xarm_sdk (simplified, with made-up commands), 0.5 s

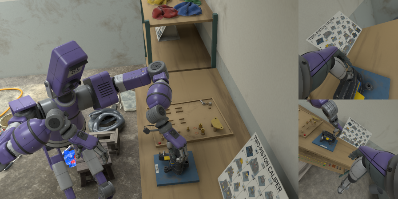R 481 -54 1089, 0 1 -100, 67 74 0, 96, tips 15 -12 123, 21 106 124, 4 106 125, -13 107 122. L 579 298 947, 6 1 -100, -94 -33 -6, 21, tips 15 -29 124, 24 -65 125, 6 -65 125, -10 -40 66. Base. Camera 1479 -371 2014, -71 43 -55, 56 83 -7
right.set_servo_cartesian([481.2, -54.1, 1089.4, 179.7, -0.2, 137.6])
right.set_gripper_position(850)
right.move_thumb(15.0, -12.0, 123.1)
right.move_index(21.1, 105.6, 124.2)
right.move_middle(4.0, 106.3, 125.3)
right.move_ring(-12.5, 106.7, 121.6)
left.set_servo_cartesian([579.4, 297.6, 946.8, -176.5, -0.3, -70.8])
left.set_gripper_position(188)
left.move_thumb(15.3, -29.1, 124.1)
left.move_index(23.6, -65.4, 124.9)
left.move_middle(6.3, -65.3, 124.8)
left.move_ring(-9.8, -40.1, 66.1)
base.move(0.0, 0.0, 0.0)

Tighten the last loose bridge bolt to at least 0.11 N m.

right.set_servo_cartesian([481.4, -54.5, 1089.2, 179.7, -0.2, 137.6])
left.set_servo_cartesian([581.7, 296.0, 942.6, -176.2, 0.3, -12.5])
left.set_gripper_position(192)
left.move_index(23.6, -65.3, 125.0)
left.move_middle(6.5, -64.8, 125.3)
left.move_ring(-9.9, -39.7, 66.1)
